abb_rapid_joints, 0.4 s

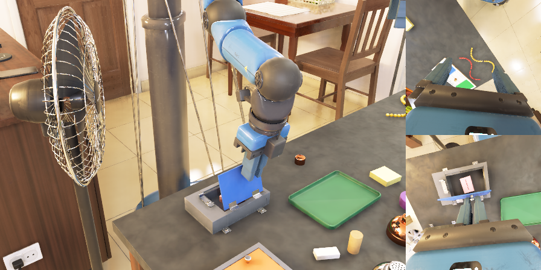R joints 63 15 77 -5 -104 -23, 241 -578 105, -18 16 -97, 65 76 0, 11. L joints -27 37 77 0 -114 27, 575 -35 300, 0 0 -100, 0 100 0, 94. Torso joints 831. Base. Camera 300 -1257 571, -20 85 -49, 98 22 -2
T_ROB_R: MoveAbsJ [63.3,14.5,76.6,-5.1,-103.8,-23.1], vmax, fine, tool0;
T_ROB_R: g_MoveTo 11.4;
T_ROB_L: MoveAbsJ [-26.9,37.4,76.6,0.0,-114.0,26.9], vmax, fine, tool0;
T_ROB_L: g_MoveTo 94.0;
Set_torso [830.6];
Set_base [0.0,0.0,0.0];

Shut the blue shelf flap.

T_ROB_R: MoveAbsJ [69.0,1.3,90.0,0.0,-92.5,-28.3], vmax, fine, tool0;
T_ROB_R: g_MoveTo 8.3;
T_ROB_L: MoveAbsJ [-27.0,37.5,76.3,0.0,-113.9,27.0], vmax, fine, tool0;
Set_base [-0.1,0.1,0.0];
